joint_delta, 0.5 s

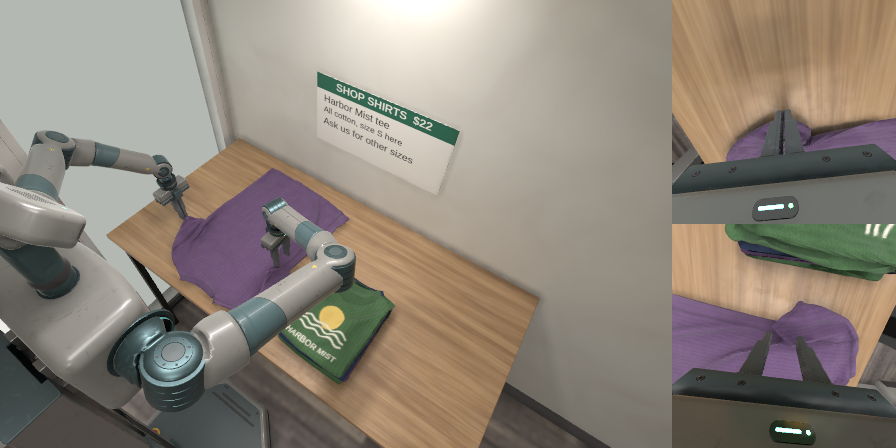R joints 75 13 -101 84 -104 74 -16, 601 -1 122, 0 1 -100, -100 0 0, 46. L joints 73 59 -113 79 -86 49 -72, 560 498 46, 0 -10 -100, 100 -1 0, 4. Torso joints 937. Base. Camera 31 -583 1319, 53 33 -78, 57 -82 4

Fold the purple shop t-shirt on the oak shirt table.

R500500500500500500500500 L561555516579497563513496 B500500500
